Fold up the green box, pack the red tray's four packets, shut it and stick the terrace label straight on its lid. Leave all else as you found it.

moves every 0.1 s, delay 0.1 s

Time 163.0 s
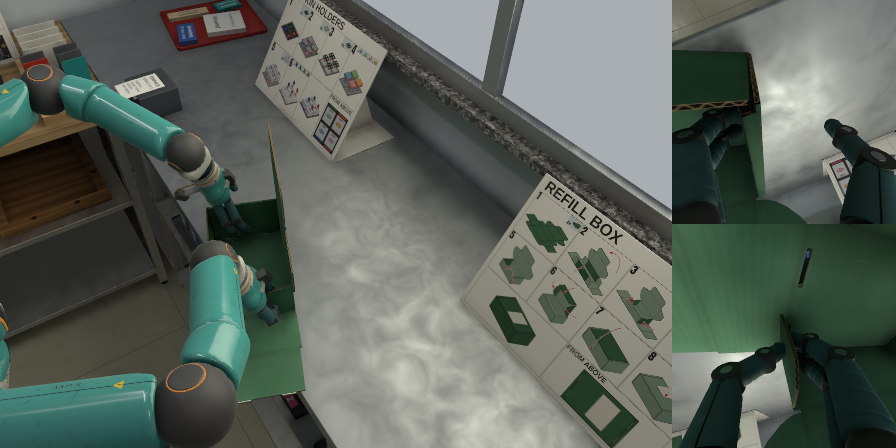C546 R470723415529591530460483590000t500495642i512509646m488508647e462647327 L447719480525591532479472594094t500554646i512443647m488445647e365650489

Lt500498500i500504500m500503500
Lt500498500i500504500m500503500
Lt500497500i500504500m500503500
Li500504500m500503500
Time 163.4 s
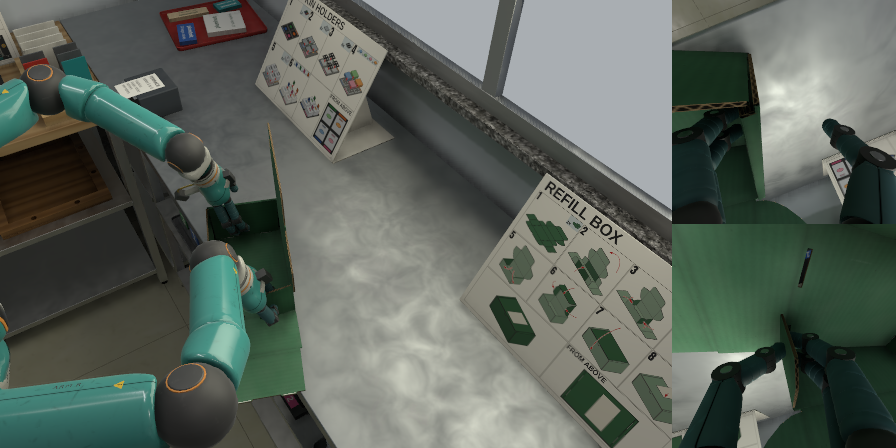C546 R470723415529591530460483590000t500495642i512509646m488508647e462647327 L447719480525591533479472594089t500552646i512445647m488447647e365650489

Lt500497500i500505500m500504500
hold
Lt500498500i500505500m500504500
Lt500498500m500504500
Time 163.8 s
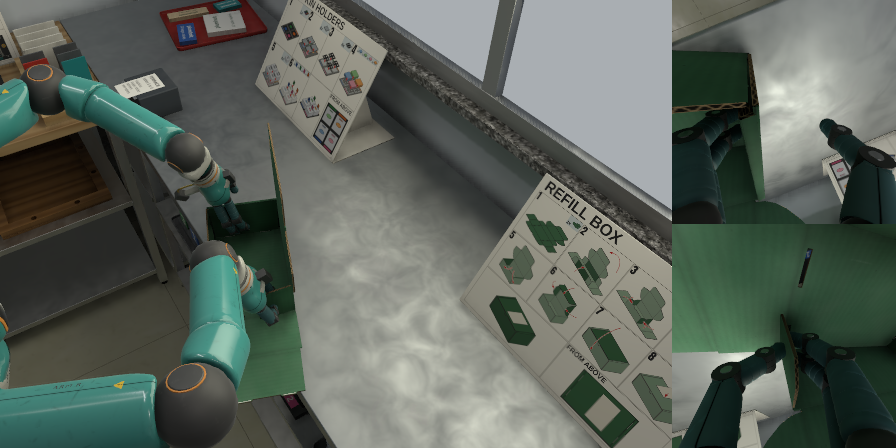C546 R470723415529591530460483590000t500495642i512509646m488508647e462647327 L447719480525591533479472594084t500549646i512448647m488449647e365650489

Lt500498500i500504500
Lt500497499i500505500m500504500
Lm500504500
Lt500498500i500505500m500504500
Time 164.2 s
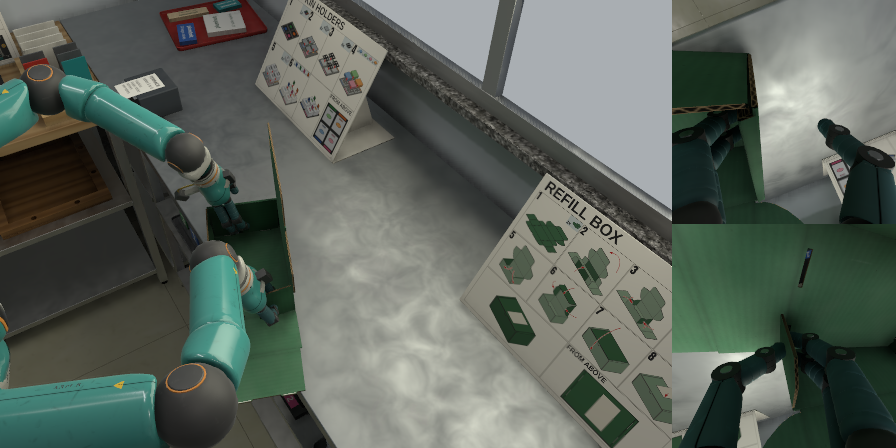C546 R470723415529591530460483590000t500495642i512509646m488508647e462647327 L447719480525591533479472594079t500546646i512450647m488451647e365650489

Lt500498500i500505500m500504500
Lt500498500m500504500
Lt500497500i500505500m500505500
Li500505500
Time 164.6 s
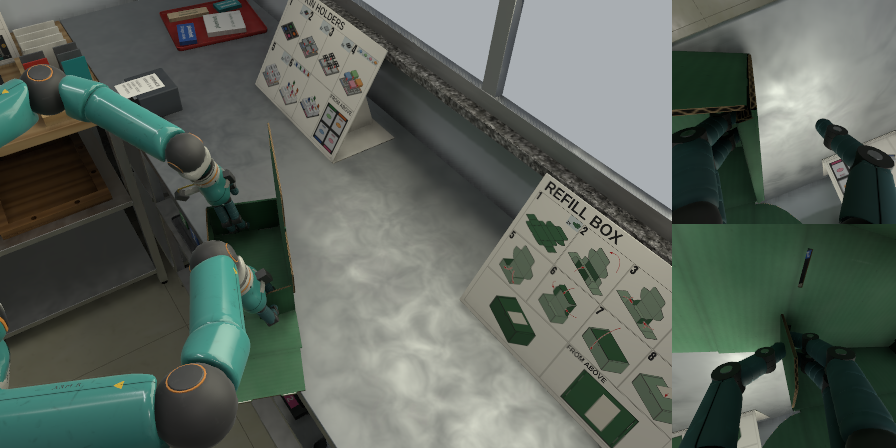C546 R470723415529591530460483590000t500495642i512509646m488508647e462647327 L447719480525591533479472594074t500544646i512453647m488454647e365650489

Lt500496500i500506500m500506500
Lt500496500i500506500m500506500
L501501501499501500500t500495500i500508500m500508500
L502501499497501499500t500491499i500511499m500511499
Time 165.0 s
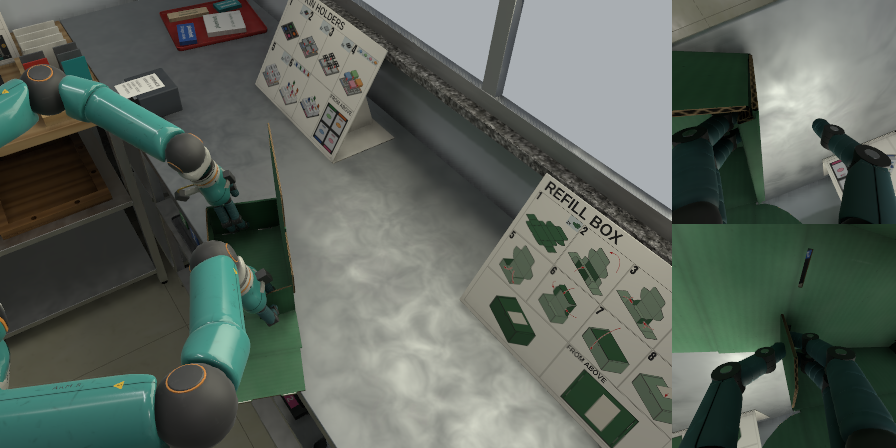C546 R470723415529591530460482590000t500495642i512509647m488508647e462647327 L448719479526591532479473594068t500540646i512455647m488456647e365650489

L503501498496500499500t500495499i500508499m500508499
Rt500514493i500480490 L503501498496501498500t500494499i500509499m500509499
L503502498495501498500t500500499i500504500m500504500
L503502498495501498500t500498500i500505500m500505500
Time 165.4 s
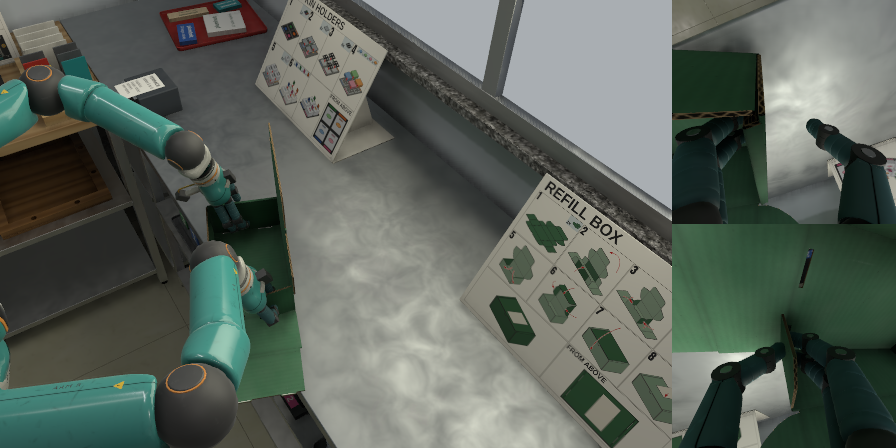C546 R470723415529591530460482590000t500495642i512509646m488508647e462647327 L448719478528592527480478596054t500533645i512462646m488463646e364651490

L504501497495501498500t500502500i500501500m500501500
L504501497494501498500t500498500i500503500m500503500
L503501497494501497500t500502500i500501500m500500499
L503501497495501497500t500498500i500503500m500502500e495500503
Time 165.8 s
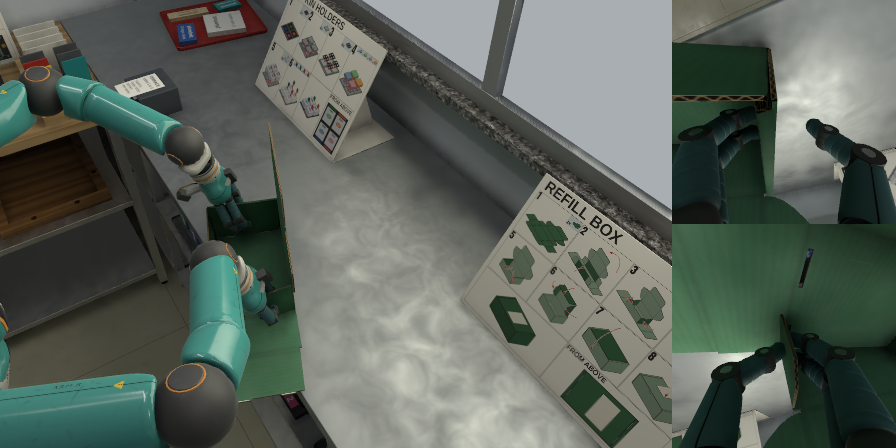C546 R470723415529591530460483590000t500495642i512508646m488508647e462647327 L450719476531593519481487597052t500533645i512464646m488465646e363652491

L503501496495501498500t500502500i500499500m500499500
L504501496495501498500t500498500i500502500m500502500
L503501496495501498500t500502500i500499500m500499500
L503501497495501498500t500498500i500503500m500502500
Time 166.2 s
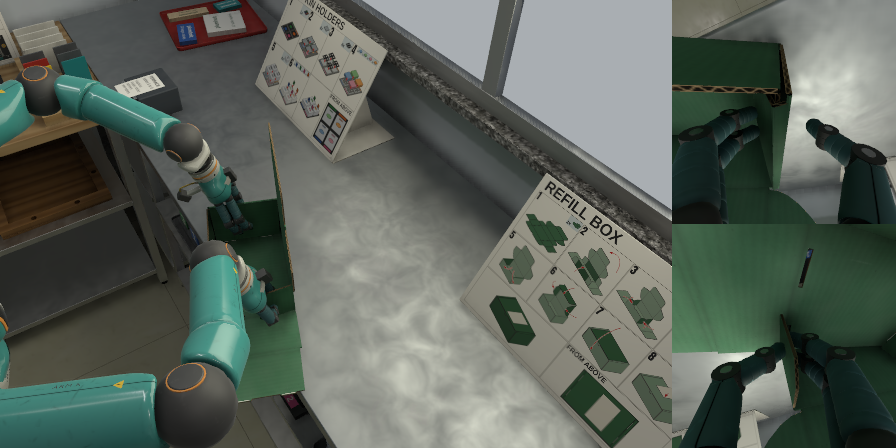C546 R470723415529591530460483590000t500495642i512508646m488508647e462647327 L451719474535593512482495598051t500533645i512464646m488465646e361653492

L503501497495501498500t500498500
Lt500488498i500512498m500511498
Lt500488498i500512498m500511498
Lt500489498i500512499m500511499
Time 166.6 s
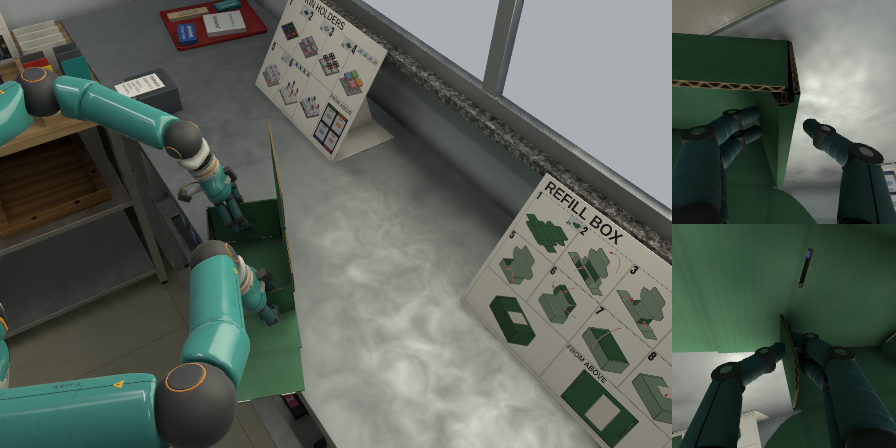C546 R470723415529591530460483590000t500495642i512508646m488508647e462647327 L451719473537593506483500598041t500527644i512468646m488471645e360654493

Lt500492499i500511499m500509500
Lt500494499i500510499m500508499
Lt500494499i500510499m500508499
Lt500494499i500509498m500508498
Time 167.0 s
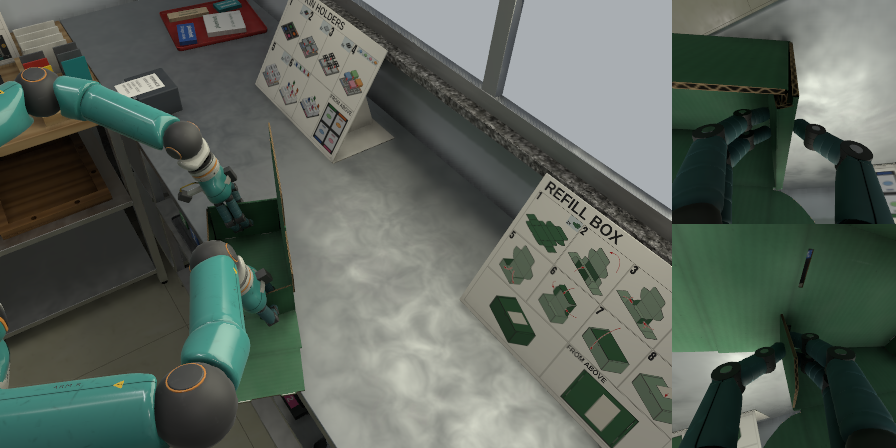C546 R470723415529591530460483590000t500495642i512508646m488508647e462647327 L451719473537593506483500598021t500517642i512478645m488480645e360654493

Li500508499m500507499
Lt500495500i500507499m500507499
Lt500496500i500506499m500506499
Lt500496500i500506499m500507499
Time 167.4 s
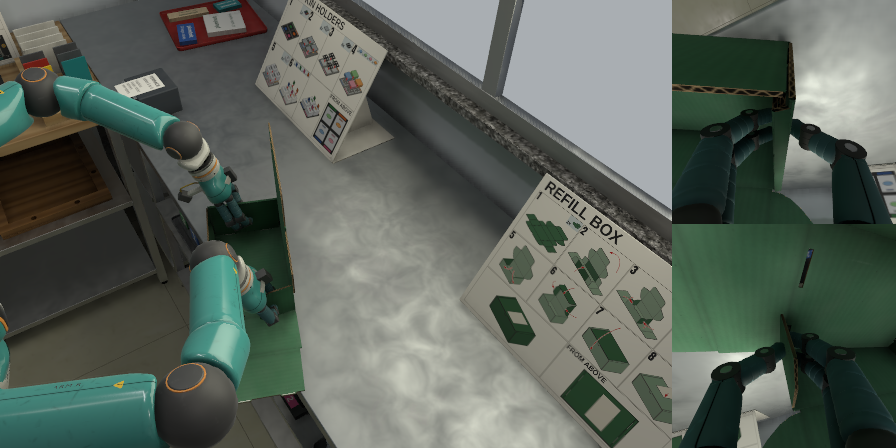C546 R470723415529591530460483590000t500495642i512508646m488508647e462647327 L451720473537593506483500598009t500511642i512485645m488485645e360654493

Lt500496499i500506499m500507499
L501500500t500494498i500508498m500509498
Li500507498
R501509498 L501500500t500490496i500510496m500511496
R501508498 Lt500486493i500513495m500514494
Lt500485493
Lt500484492i500514494m500515494
hold
Lm500516494
hold
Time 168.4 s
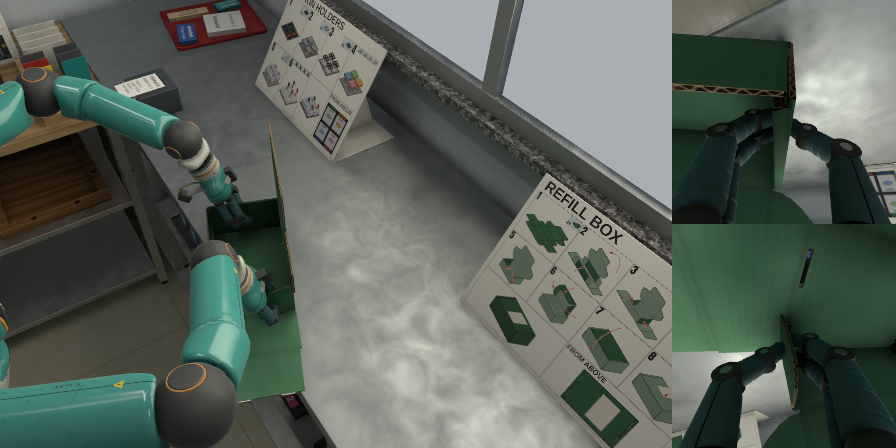C546 R470723415529591530460483590000t500495642i512508646m488508647e462647327 L451719473537593506483500598004t500509642i512488645m488488645e360654493

Lt500486493i500513495m500515494
L501502500504499501500t500487494i500512496m500513495
L502504499508499502500t500488495i500510496m500512495
L503507498514498503500t500489495i500510496m500511495
L503509498517497503500i500509497m500510496
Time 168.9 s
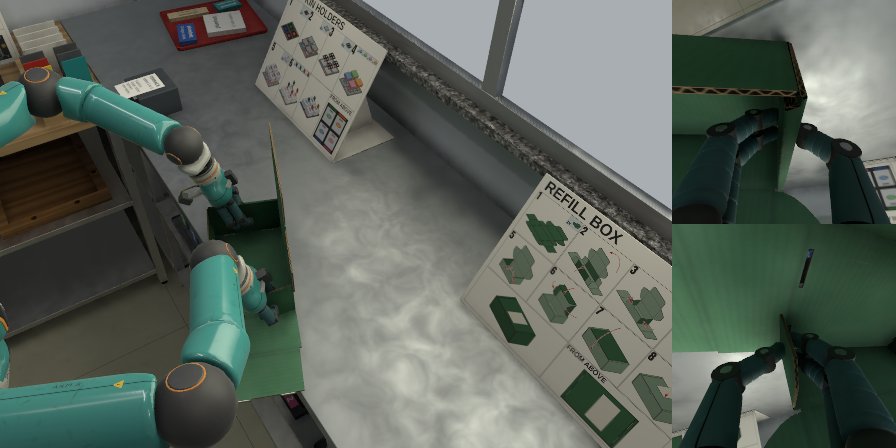C546 R470723415529591530460483590000t500495642i512508646m488508647e462647327 L452720473535593514482492598004t500510643i512488645m488489645e362653491

R501508498 L502512498515497503500t500489495i500508497m500509497
L501515499511497502500i500507498m500507498
L501516500507498502500i500506498
L500515501504499502500i500505499m500505499
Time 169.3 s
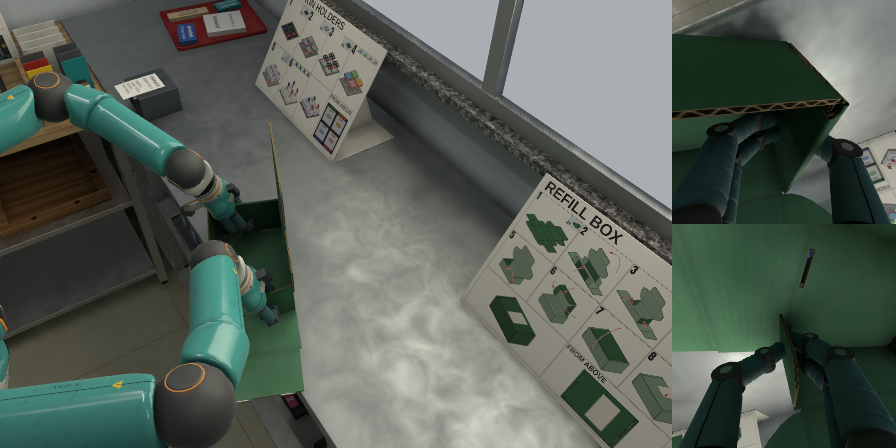C546 R470723415529591530460483590000t500495642i512508646m488508647e462647327 L452722472532588534478473594005t500512644i512489644m488490644e368653487

Lt500487494
L500511501
hold
hold
R501507498 L500512501t500484491i500506498m500506498
